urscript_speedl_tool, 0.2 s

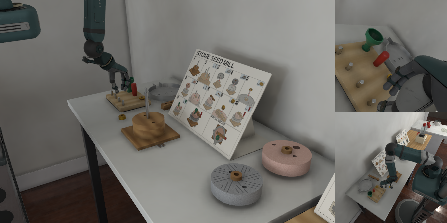R -232 477 1294, 0 100 0, 68 0 73, 20, tips 15 29 124, 24 64 125, 6 65 125. Base. Camera 579, -2 42 91, 100 5 0

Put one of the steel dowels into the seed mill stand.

speedl(in_tool([0.000, 0.019, 0.116, 0.00, 0.00, 0.00]), a=5)
rq_move(199)
set_thumb([0.000, 0.000, 0.000])
set_index([0.000, 0.000, 0.000])
set_middle([0.000, 0.000, 0.000])
set_base([0.000, 0.000, 0.00])
